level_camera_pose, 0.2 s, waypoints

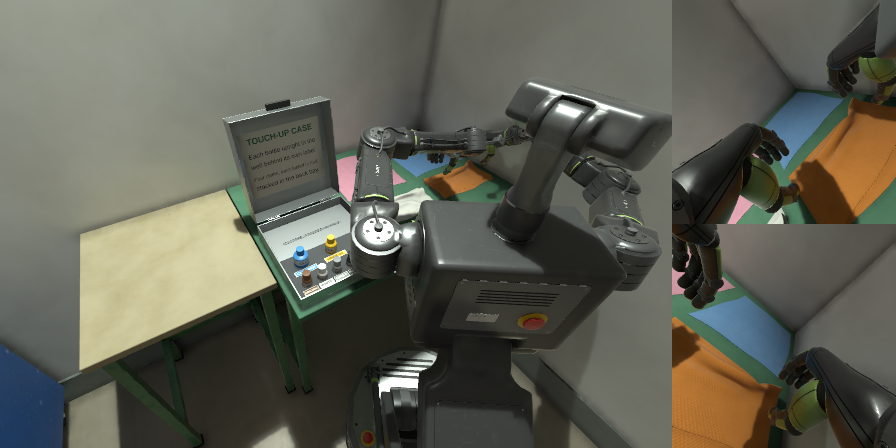R 527 631 1051, -7 97 22, -48 -22 85, 41, tips 15 19 124, 21 75 125, 4 75 125, -12 76 122, -28 77 110. L 368 610 957, -4 98 21, 19 22 -96, 41, tips 15 -19 124, 21 -75 125, 4 -75 125, -12 -76 121, -28 -77 109. Base. Camera 1497, 0 68 73, 100 1 0
R632658513493597522452478585041t500500500i500500500m500500500r500500500l500500500 L592652489496598521519522404041t500500500i500500500m500500500r500500500l500500500 B500500500

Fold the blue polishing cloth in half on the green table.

R630653513495598519457481588054t501493500i500507500m500507500r500507500l500507500 L589650492497598519512519403056t500508500i500492500m500492500r500493500l501493500
